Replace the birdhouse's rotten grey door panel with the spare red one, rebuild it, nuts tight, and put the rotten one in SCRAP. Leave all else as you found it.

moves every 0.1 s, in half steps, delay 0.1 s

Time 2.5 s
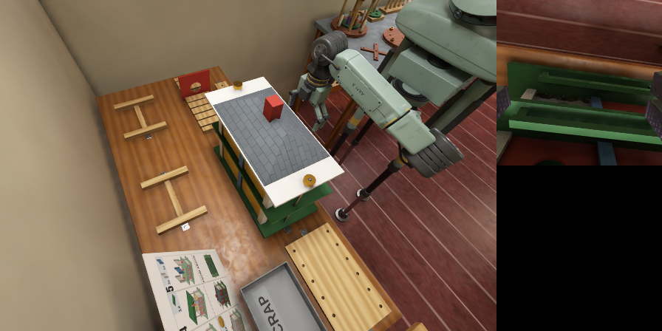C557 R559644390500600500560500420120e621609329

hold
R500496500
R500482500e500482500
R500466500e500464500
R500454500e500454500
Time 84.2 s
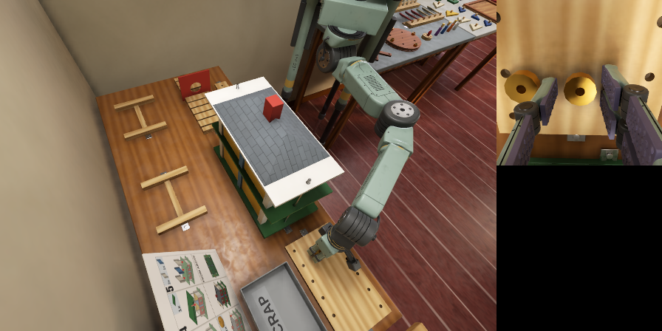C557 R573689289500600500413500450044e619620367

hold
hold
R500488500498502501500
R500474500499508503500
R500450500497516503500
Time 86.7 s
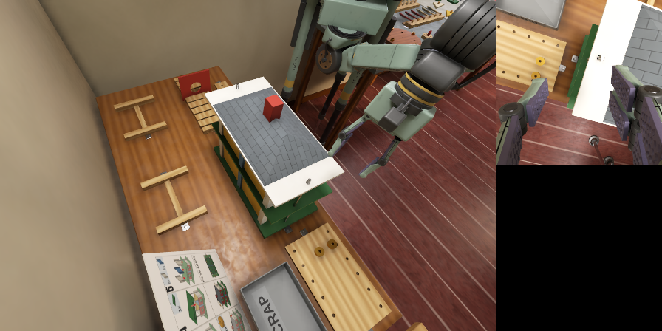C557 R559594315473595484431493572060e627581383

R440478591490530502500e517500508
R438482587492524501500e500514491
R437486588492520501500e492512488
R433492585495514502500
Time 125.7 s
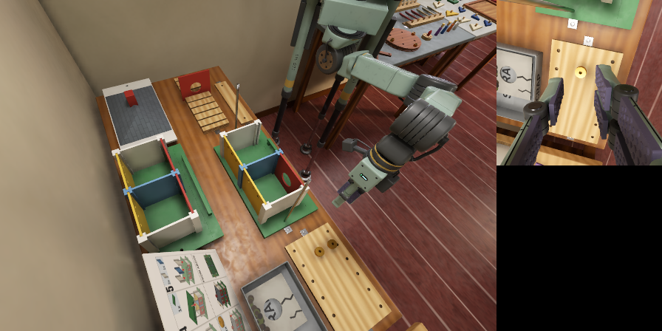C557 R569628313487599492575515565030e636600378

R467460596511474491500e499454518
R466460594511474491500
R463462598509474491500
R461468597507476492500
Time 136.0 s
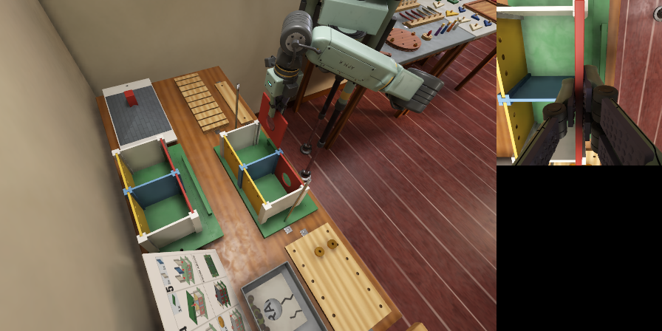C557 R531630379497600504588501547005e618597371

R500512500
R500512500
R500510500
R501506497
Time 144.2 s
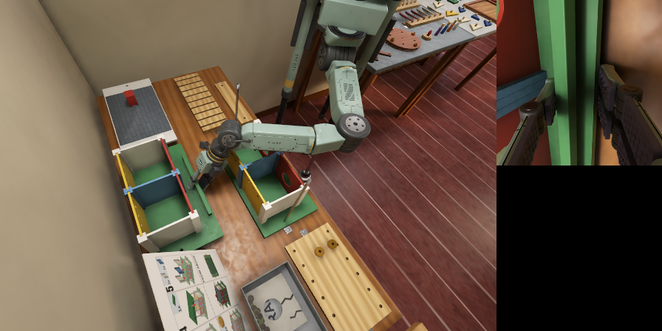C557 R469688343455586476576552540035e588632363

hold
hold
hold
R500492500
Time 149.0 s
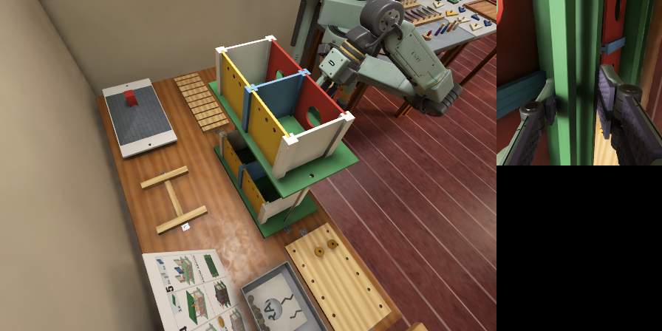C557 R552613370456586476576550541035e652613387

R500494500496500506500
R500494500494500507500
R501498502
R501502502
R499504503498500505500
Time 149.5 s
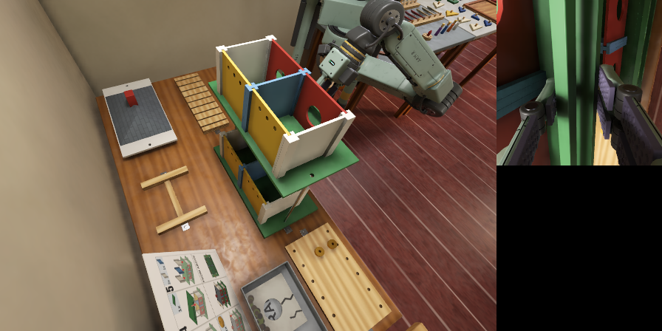C557 R551613370455586475576551541035e653613387

R501506502
R501506502
R500504500
R500504500
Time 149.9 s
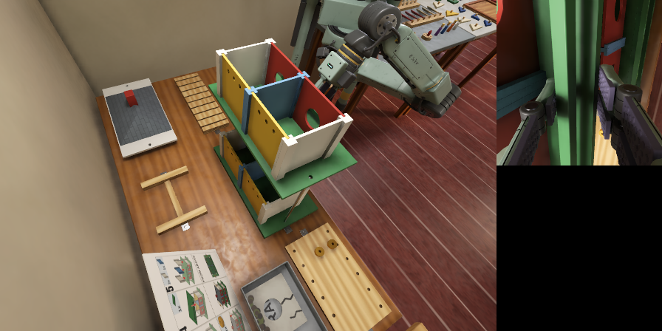C557 R551616370455586476576551541035e653614387

R501504502
R501506502
R501504502
R501504502
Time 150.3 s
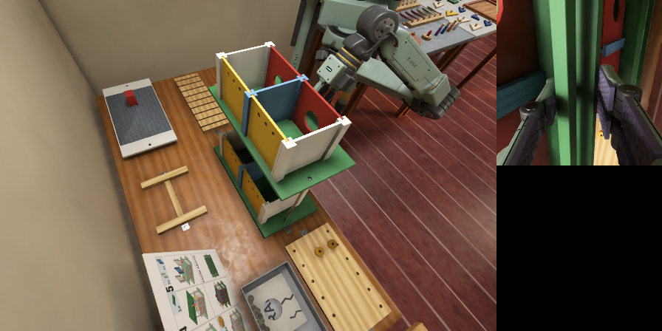C557 R551618370455586476576551541034e654616387

R500504500
R500506500
R500506500
R501502502
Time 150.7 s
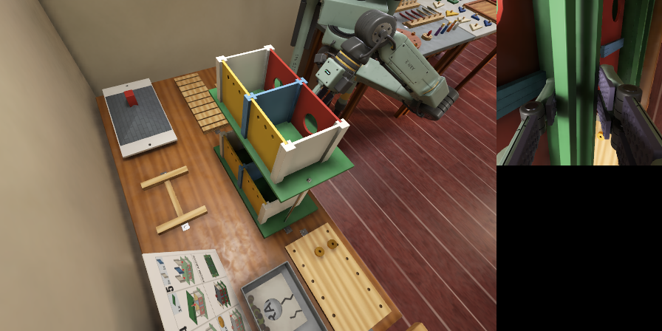C557 R551620370456586475576551541034e654617387

hold
hold
hold
R501492502500500504500
R501488502502500504500
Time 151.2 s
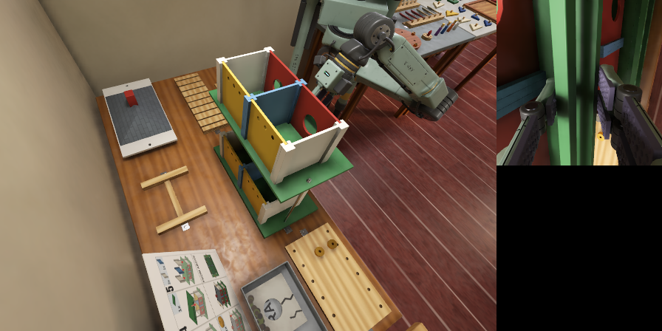C557 R551621370455586475576551541034e654618387

R500484500
R500490500
R501498502
R503502501
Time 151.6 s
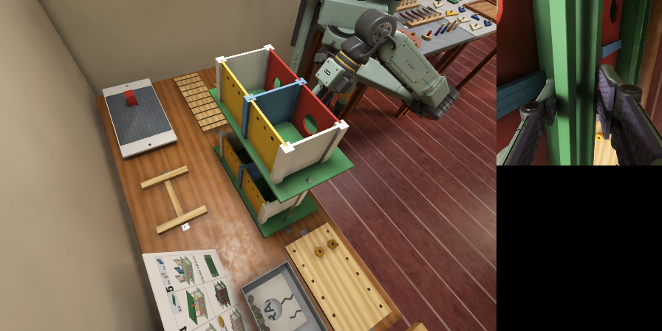C557 R551620370456587477576550542034e654617387

R502502499
hold
hold
hold
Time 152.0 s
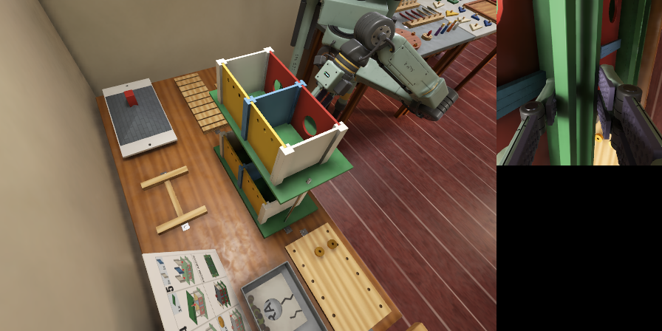C557 R552621370456587477576549542034e654618387

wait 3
R499492503
hold
R500494500
hold
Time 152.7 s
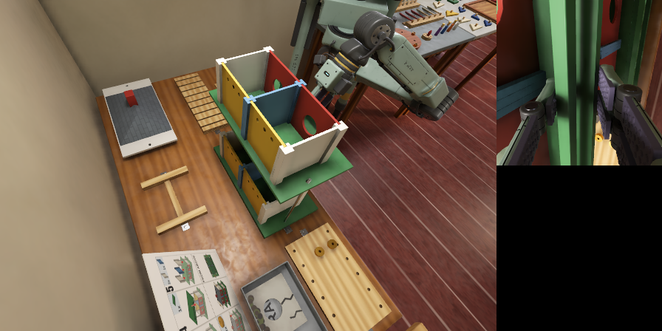C557 R551621370456587477576549542034e654617387

hold
R501504502
R501516502
R501536502
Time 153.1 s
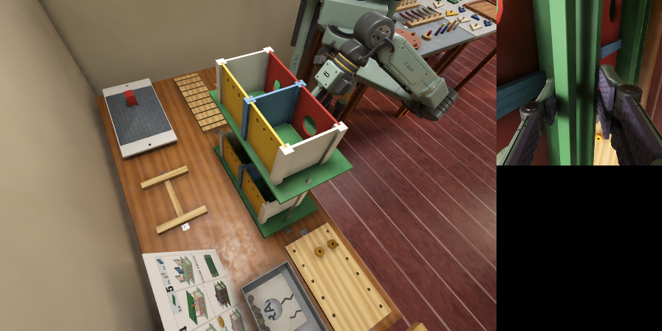C557 R551622370456587477576550542034e654619387

R501554502
R503564501
R503564501
R501566502
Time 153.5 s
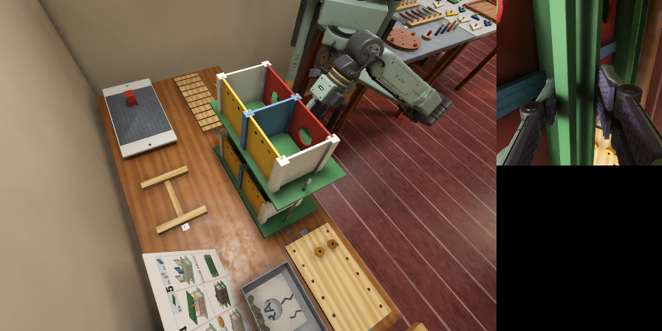C557 R551633370456587476576550542034e656626389

R501566502
R501560502
R501554502
R501536502
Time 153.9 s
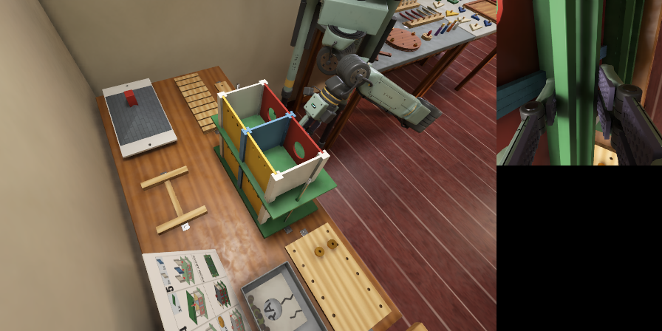C557 R551651370456587477576550542034e659639393

R501520502
R503510501
R501508502
hold
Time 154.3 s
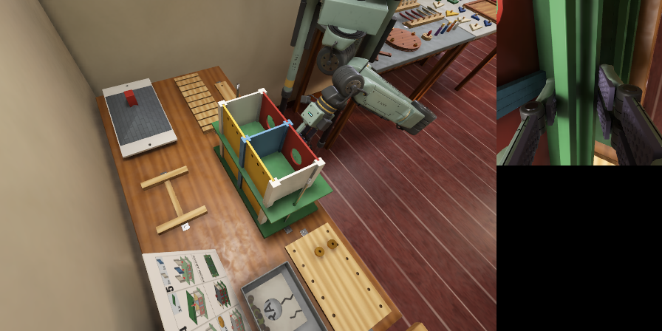C557 R552656370456587477576550542034e659642394

R500502500502500499516
hold
hold
hold
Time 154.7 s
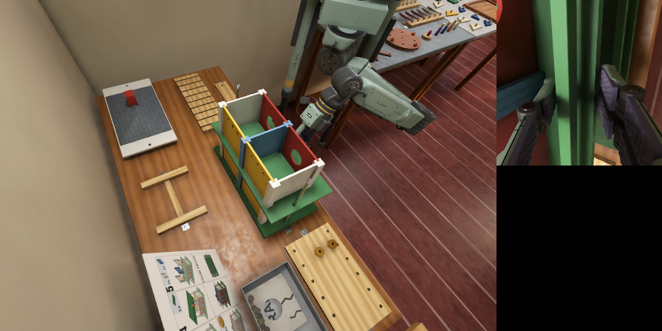C557 R551657370457587477577549542046e659642394

hold
hold
hold
hold
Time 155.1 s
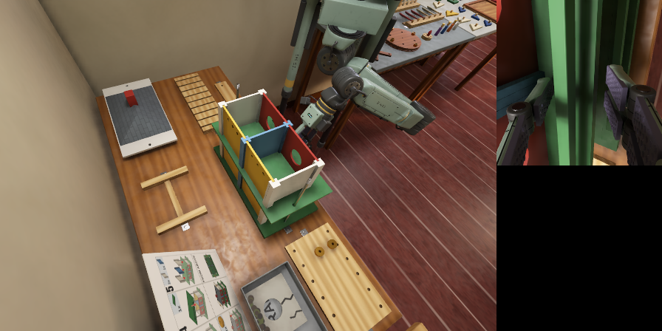C557 R552657370456587477576549542051e659643394

hold
R500502500
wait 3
R505490502498500501500
R511478506
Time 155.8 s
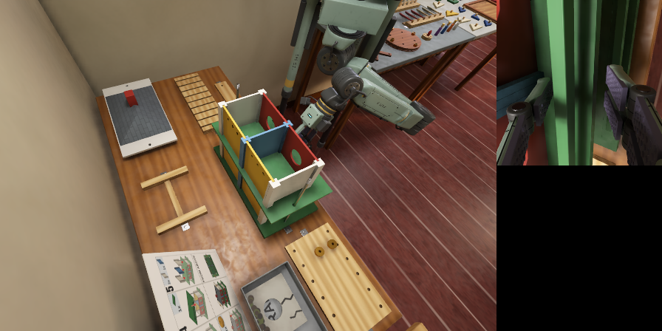C557 R552657370456587477576549542051e660643395

R520462511498500501500e510488508
R526452514498500501500e514486511
R528446518499500503500
R523442518499500503500
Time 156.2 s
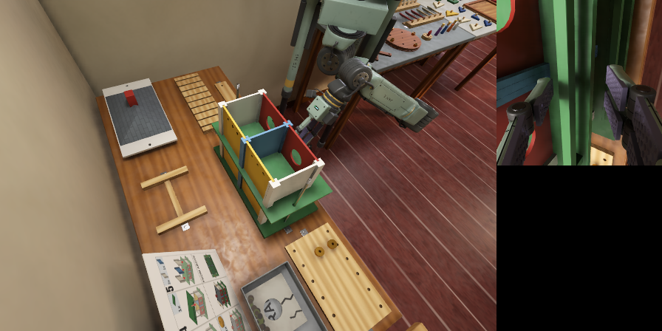C557 R556649372456586476576551541051e662640396

R514438520501496502500
R501436522503492503510
R488424527508486503500
R475414533512482503500
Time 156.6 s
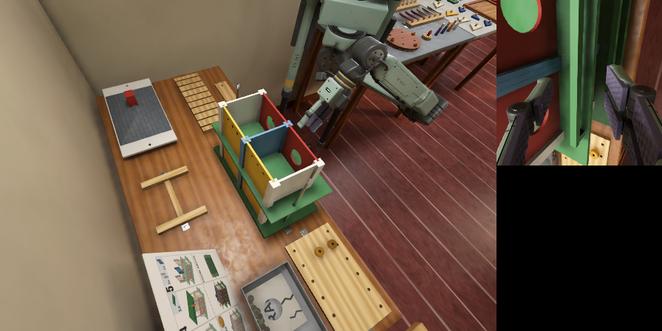C557 R559634377455585474572552545053e662627395

R460416538513480505500
R443422543513476505500
R427442546513476505500
R413460546513476505500
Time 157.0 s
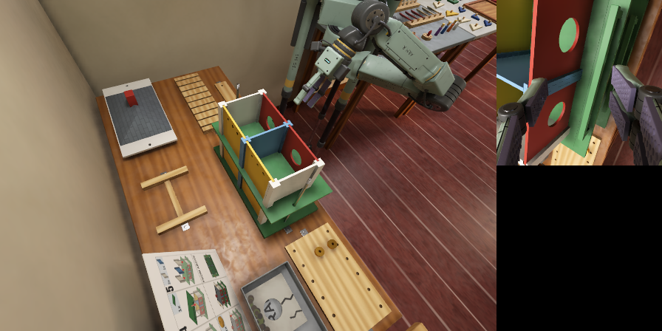C557 R551618385456587475564549560061e656608391

R406478545514478507500
R401492543513478505500e410424471
R400498541513478505500e387458450
R400498541511480506500e369484439
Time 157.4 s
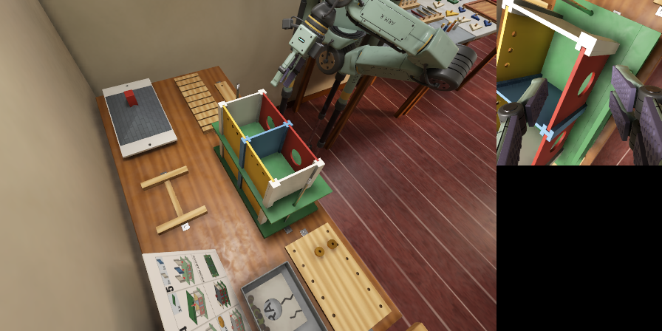C557 R528612396459588476549543576061e632585382

R401498543511480506500e358496444
R401496543511478506500e352504455
R401496543511478504500e348512466
R399498544511478504500e357504486
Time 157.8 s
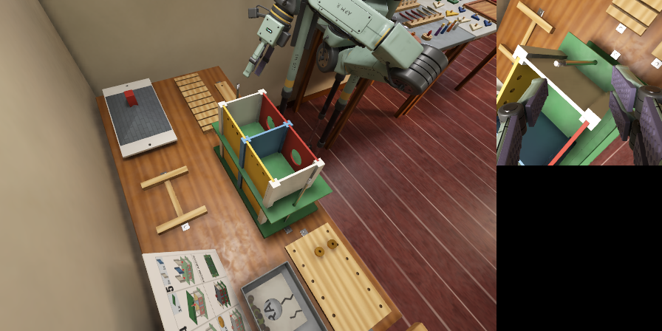C557 R506611406460589478534537586061e599585373

R398498542511478504500e370496504
R399496544511478506500e377496514
R401496543511478506500e388494524
R400496541509478505500e388504529
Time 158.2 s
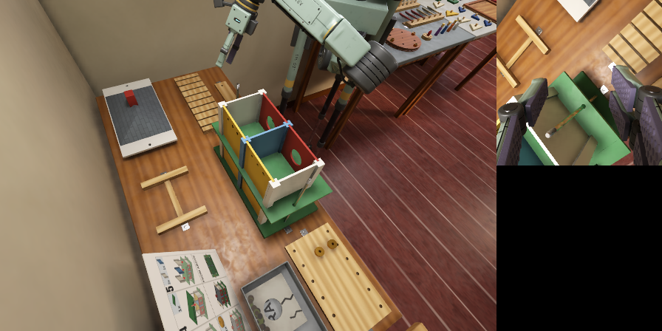C557 R485610415462590479518530594061e572584376

R398498542509478505500e391504536
R400502541511478504500e406496545
R400506536511478506500e417496549
R396512532511478506500e410516548
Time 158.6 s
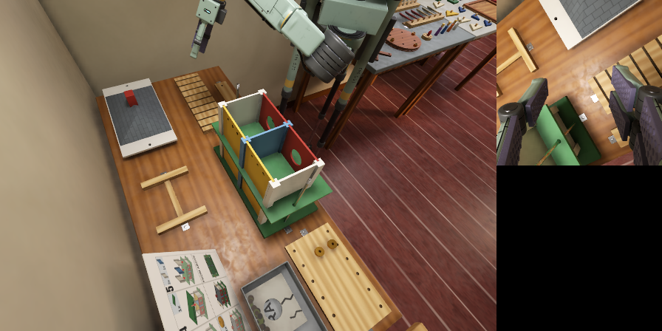C557 R463610425464591479501522597061e550584386

R397524525511476504500e409536546
R399536519511476504500e419534548
R404546511509478505500e435532545
R406554505510478507500
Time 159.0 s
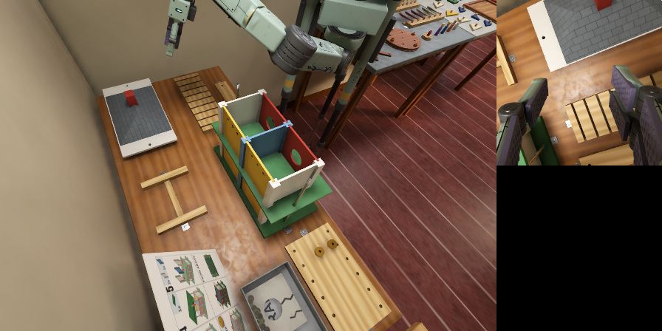C557 R441616431466592481483514598061e531590397

R409560502510478507500
R410562499509478505500
R409564497509478505500
R411564497509478505500
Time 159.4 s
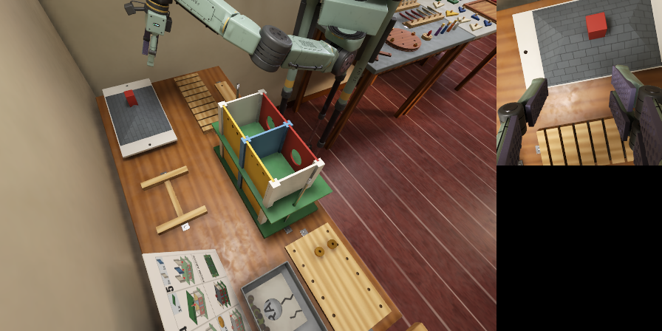C557 R423627432466592481468508594061e522596406

R418572493508480503500
R428580491506486504500
R448580486503492503500
R463574482
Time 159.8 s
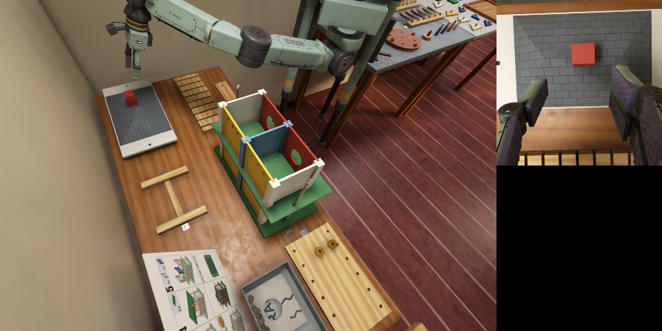C557 R406642432468593482455501589061e511605421

R477554484499498503500
R488534488
R495514494
hold
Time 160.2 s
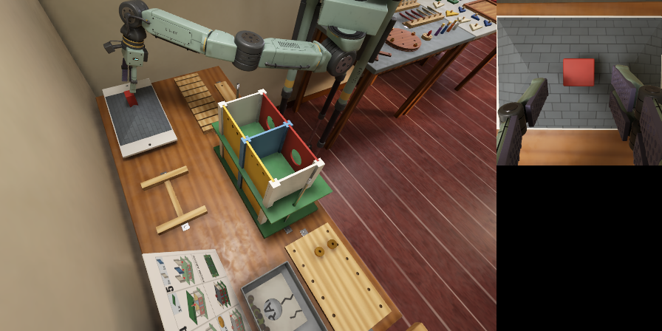C557 R400654430468593482453501588061e508611425

hold
R498508496500502500490
R496520495
R490534493
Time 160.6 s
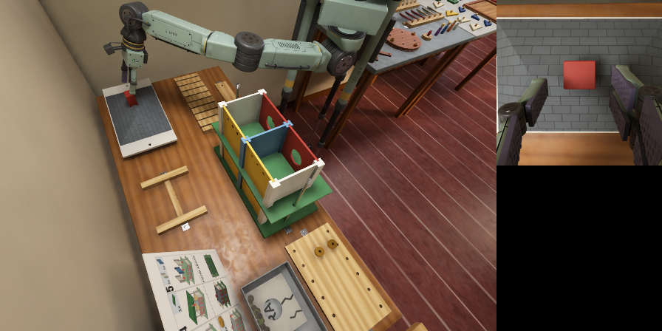C557 R400655429467593482453501588060e508612425

R487544495
R486548493
R488548492
R490536493
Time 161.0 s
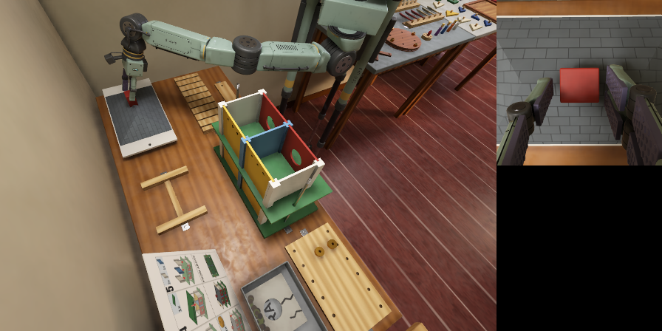C557 R397665428467593482454501589051e506617428

R493524499
R496510500
hold
hold
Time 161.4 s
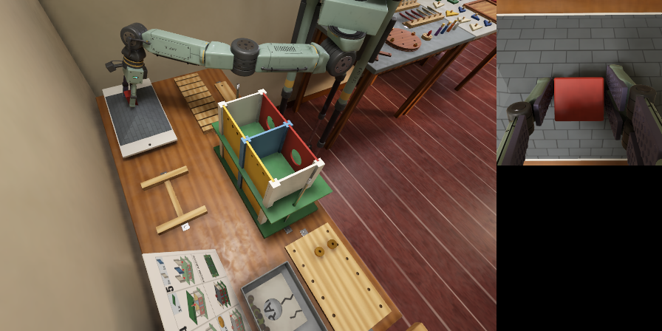C557 R396670427467593482454501589051e506619430

R500500500500500500460
R500500500500500500460
R500500500500500500460
R500500500500500500460
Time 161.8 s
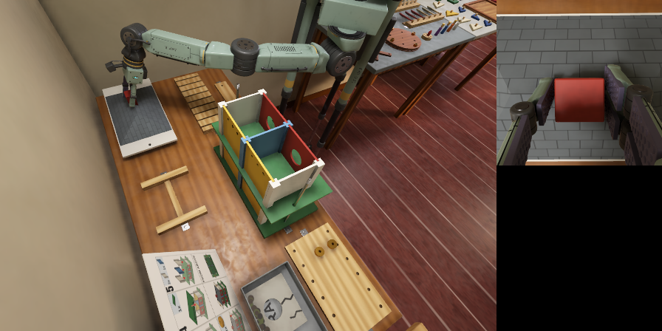C557 R396670427467593482454501589043e506619430

R502500499500500500464
hold
hold
hold
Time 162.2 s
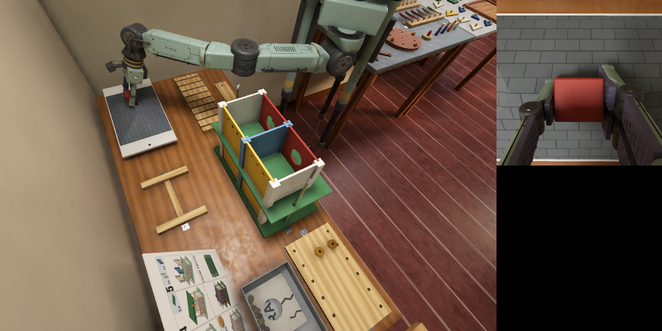C557 R396670427467593482453500588036e506619429

hold
hold
R500488500
R502474499
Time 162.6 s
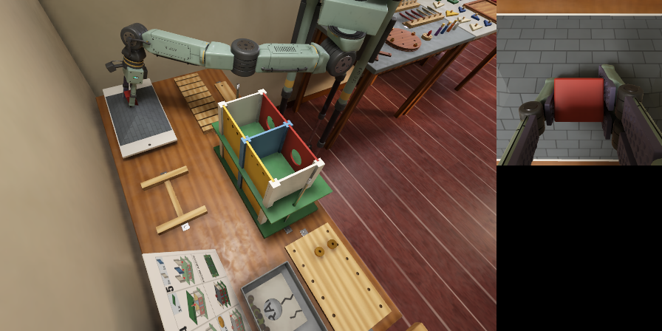C557 R396670427467593482453500588036e506619429

R504446500
R506422499
R514402496
R522394490
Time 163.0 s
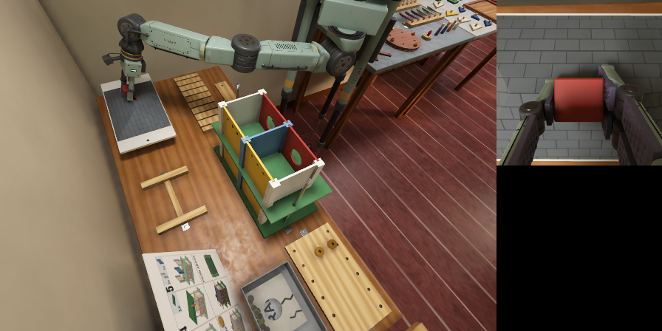C557 R397658427467593482454501589036e507611430

R532396479
R540400473
R551408466
R555414462
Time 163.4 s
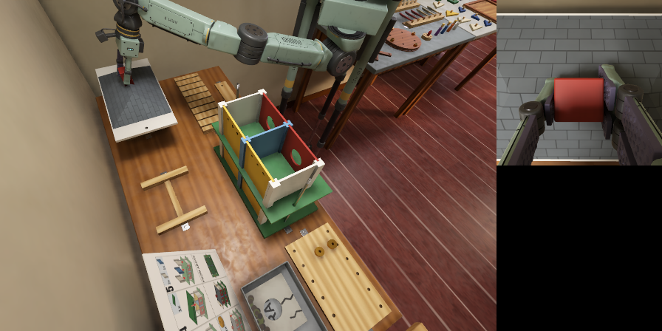C557 R404636422467593482454501589036e512601420

R560416458
R562418457
R562418457
R563418456
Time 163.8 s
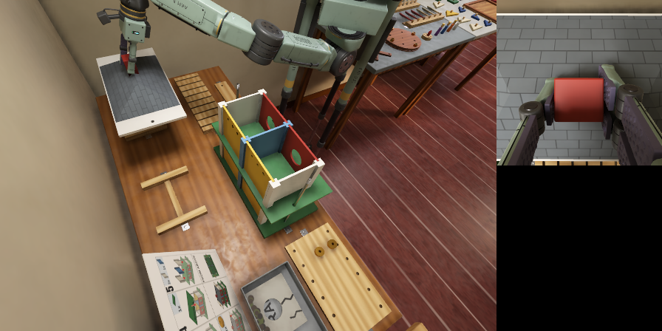C557 R416620414467593482454501589036e520594410

R565422455
R570424455e551474457
R573432454e556478455
R579442451
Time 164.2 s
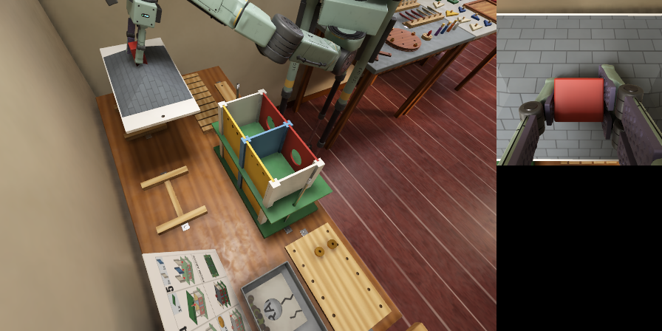C557 R430604404467593482454501589036e530586401

R585452450
R591460448500498500500
R593470449
R596480450
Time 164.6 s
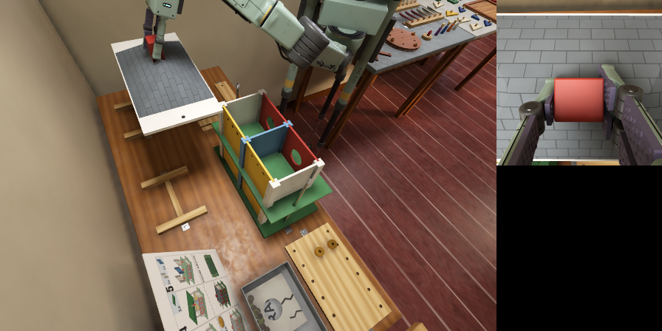C557 R448593393467593482453501588036e545582390

R595488453
R598492449
R599494451e584518458
R599496451
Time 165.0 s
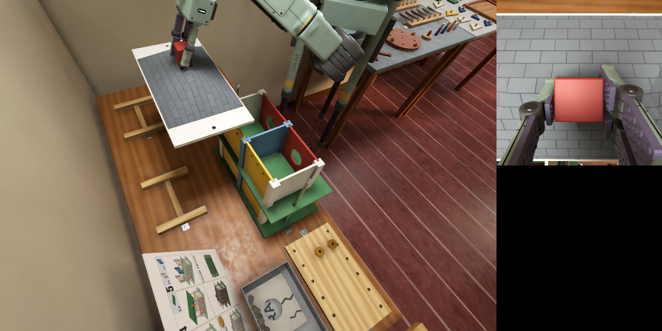C557 R471590381467592482453501588036e569583377

R599496451
R597496452
R599496451
R599496451
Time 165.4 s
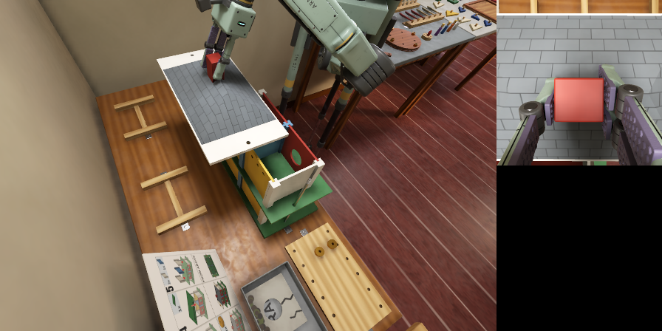C557 R492590370467593482453501588036e588587371

R599494451e594508499
R595494453e590504505
R588494456e581504509
R576496464e575496516
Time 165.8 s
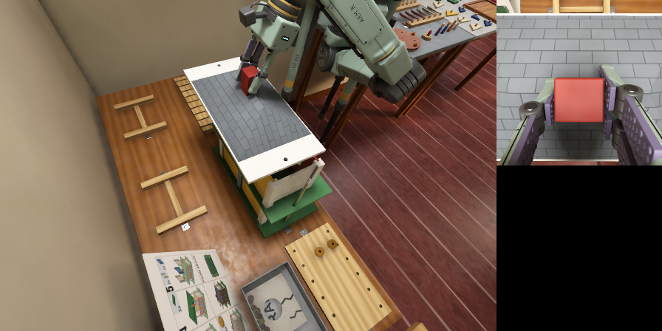C557 R511590361467593482453501588036e602589371

R556506473e559498515
R536516483
R516524493
R505522498
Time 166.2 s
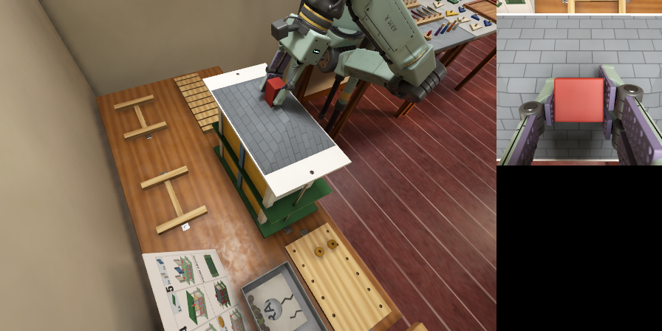C557 R524591355467593482453501588036e615590373

R500512500
hold
hold
hold
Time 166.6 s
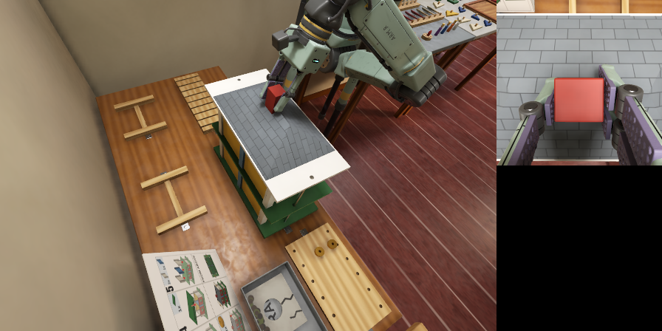C557 R524595354467593482453501588036e617592373

R501496502
R502498504
R502502505
R503506503
R503506501
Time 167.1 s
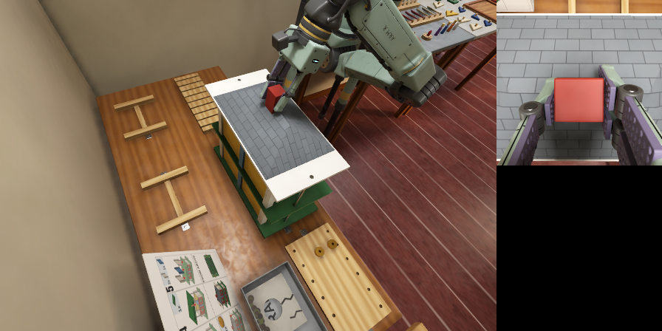C557 R524596355467593482453501588036e617592373

R501508502
R501508502
R500504500500500500500
R500500500
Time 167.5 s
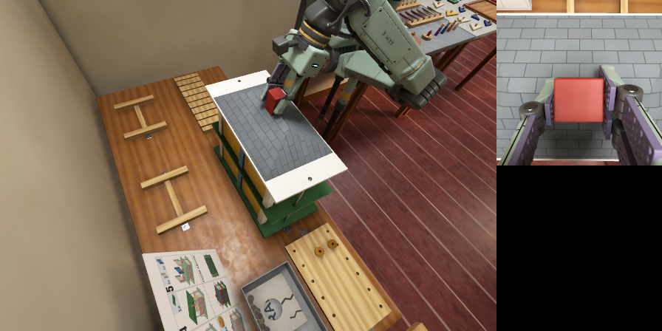C557 R525598355466593483453499588036e618594372

hold
hold
R501492502
R501486502497500497500
R501482502
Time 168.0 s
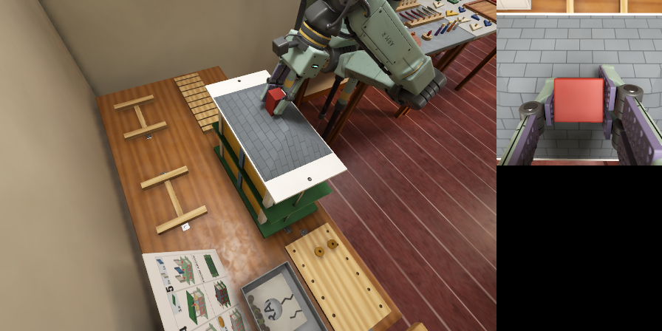C557 R525598355467593483453499588036e618594372

R500484500499500498500
R500488500
hold
hold
